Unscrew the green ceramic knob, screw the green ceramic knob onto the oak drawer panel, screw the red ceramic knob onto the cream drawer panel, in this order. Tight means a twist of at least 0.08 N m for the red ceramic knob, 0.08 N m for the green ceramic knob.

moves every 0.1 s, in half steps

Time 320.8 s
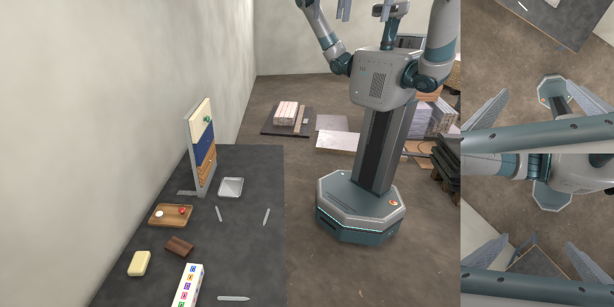C531 R617522591500600500548500412128e611497664 L609520481500600500452500588128e682494493

R502498501 L504498501
B501501500
B502504499
B504508497
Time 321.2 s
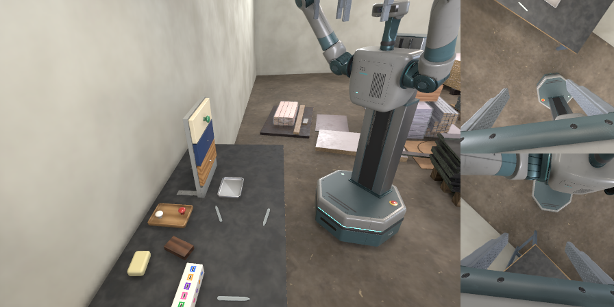C531 R617522590500600500548500412128e611497663 L609519480500600500452500588128e682494492

B506511495
B507515494
B509519493
B512523492
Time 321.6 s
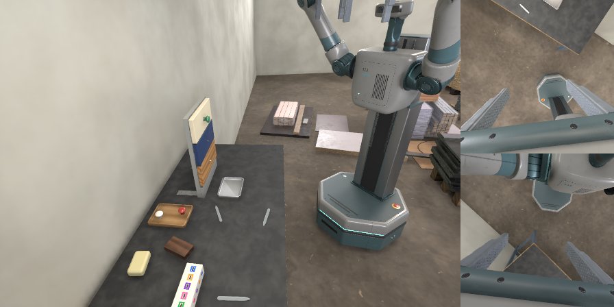C531 R617522584500600500546500411128e613497657 L607520474500600500454500589128e681494486

B514526491
R503500497 B515529489
B516532488
B518536487
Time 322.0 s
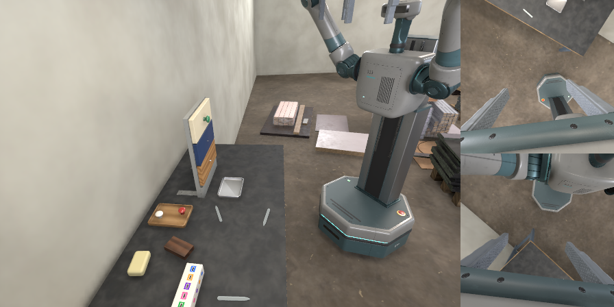C531 R617523572500600500543500410128e615497646 L603520462500600500457500590128e677494472

B520539485
L503500497 B522542484
B524545483
B525547482
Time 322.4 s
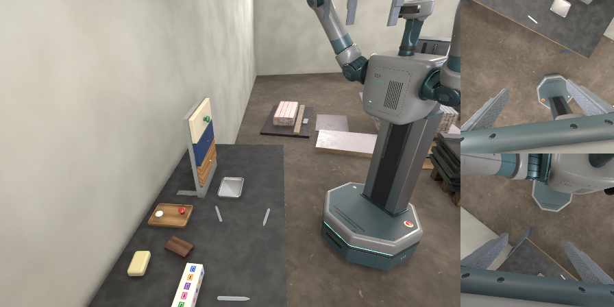C531 R617523555500600500538500408128e618497630 L597520446500600500461500592128e672494453

B526550481
B527552481
B529555480
B530557479
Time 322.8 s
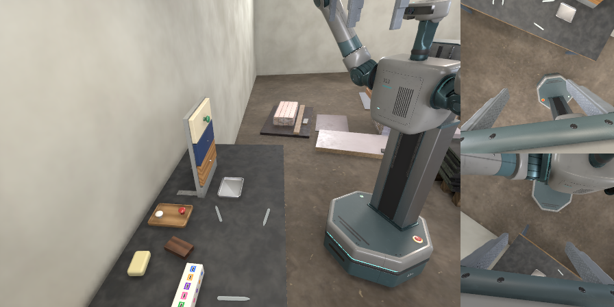C531 R615523537500600500534500406128e621497609 L590520429500600500466500594128e664494430

B531558478
B532560477
B533562477
B533563477
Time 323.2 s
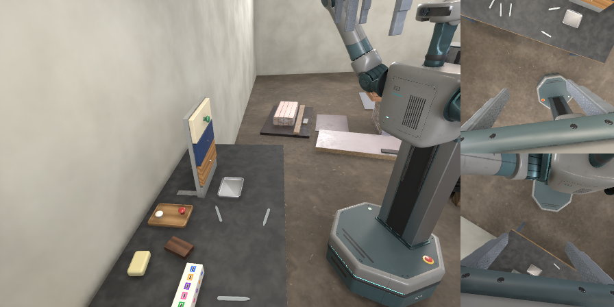C531 R611523510500600500526500403128e622497585 L577520405500600500474500597128e652494403

B533563476
B534564475
B535565475
B535566476
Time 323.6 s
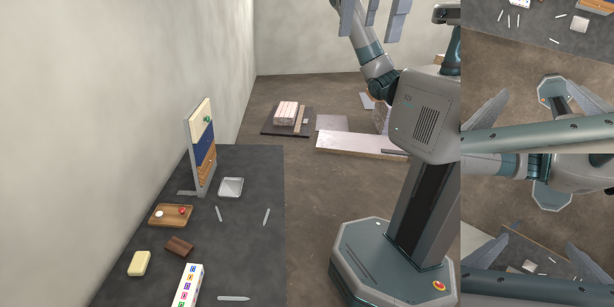C531 R605523485500600500519500402128e622497560 L563520383500600500481500598128e638494376

B535566476
B535566475
B535566475
B535566475
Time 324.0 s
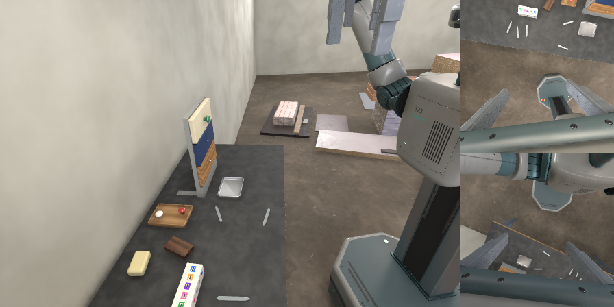C531 R597523460500600500511500401128e619497533 L548520362500600500489500599128e622494349

B535565476
B534564476
B533563476
B533562477
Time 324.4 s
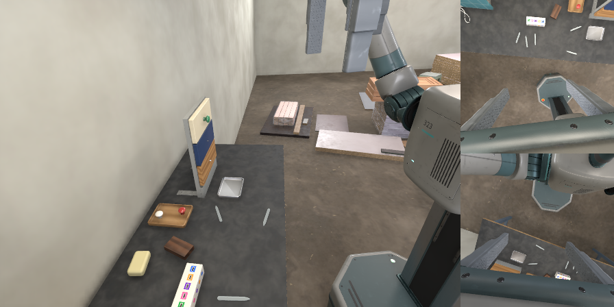C531 R588523437500600500504500400128e615497508 L531520342500600500496500600128e604494323

B532560478
B531558478
B530557478
B529555479
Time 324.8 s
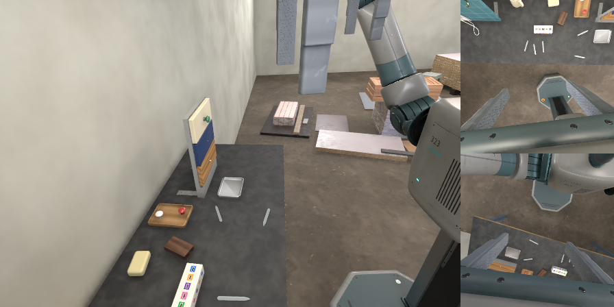C531 R577523416500600500497500400128e610497485 L514520326500600500503500600128e586494302

B527553480
B526550481
B525548482
B524545483
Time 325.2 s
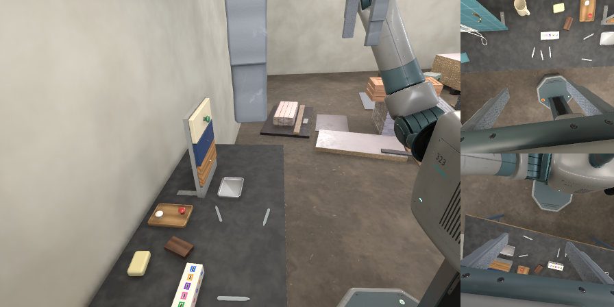C531 R568523399500600500491500400128e604497466 L500520312500600500509500600128e570494284

B522542484
B521539486
B519537487
B517534487
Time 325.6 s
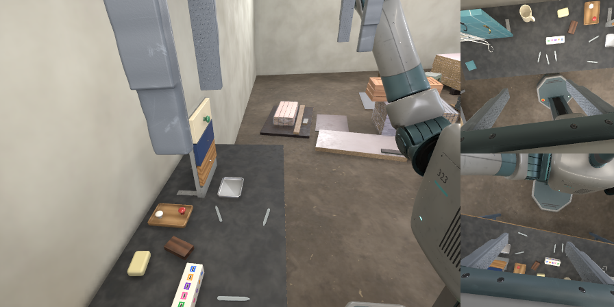C531 R559523386500600500487500401128e598497451 L488520303500600500513500599128e556494271

B515530489
B514526490
B512523491
B510519493
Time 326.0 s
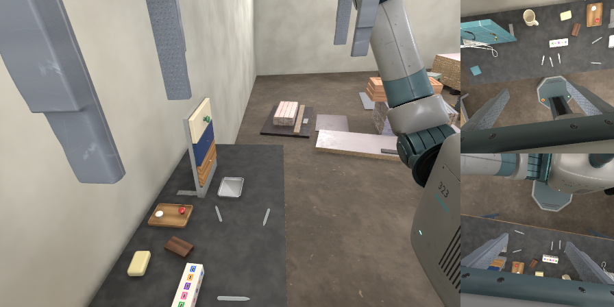C531 R554523378500600500484500401128e594497441 L479520297500600500516500599128e546494262

B508515495
B506512496
B504509496
B502505498
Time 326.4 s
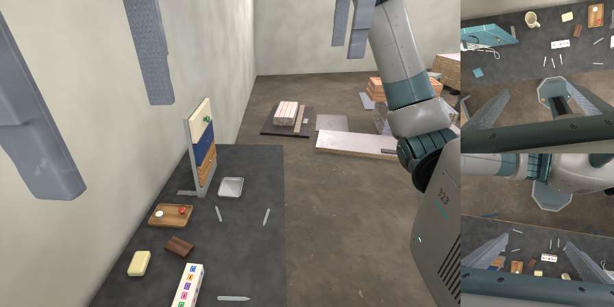C531 R551523375500600500483500402128e592497436 L476520294500600500517500599128e541494258

hold
hold
hold
hold
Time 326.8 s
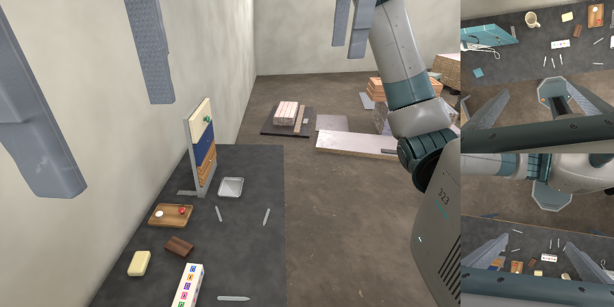C531 R552523375500600500483500401128e592497436 L476520294500600500517500599128e541494258

hold
hold
hold
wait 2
R501500498
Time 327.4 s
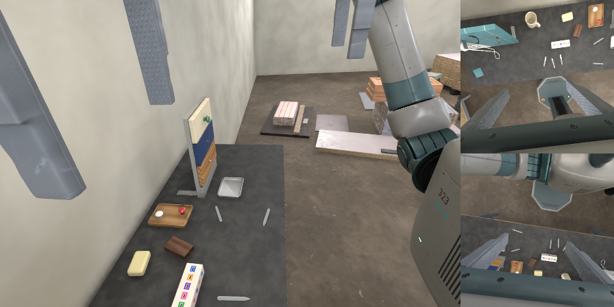C531 R551523375500600500483500402128e592497436 L476520294500600500517500599128e541494258

R497502497496502501500
R490508493492504499500
R484514491485508500500
R475520488480512498500
